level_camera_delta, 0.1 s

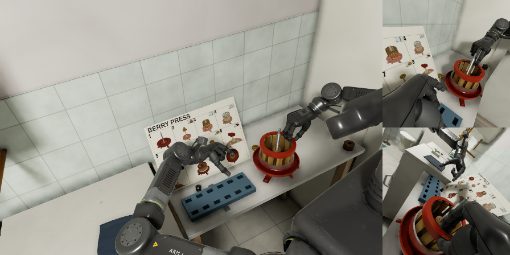R 336 735 795, -21 98 -5, -95 -22 -22, 13, tips 15 33 124, 24 61 125, 7 60 126, -10 43 56, -22 42 51. L 67 711 666, 72 67 -19, -26 0 -97, 59, tips 15 3 124, 15 -97 126, 7 -44 74, -10 -40 66, -21 -39 60. Base. Camera 883, -7 62 78, 99 10 0

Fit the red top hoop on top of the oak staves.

R500496500500500500502t500499500i500500500m500500500r500500500l501500501 L500500500500500500499i500500500m500500500r500500500l500500500 B500500500
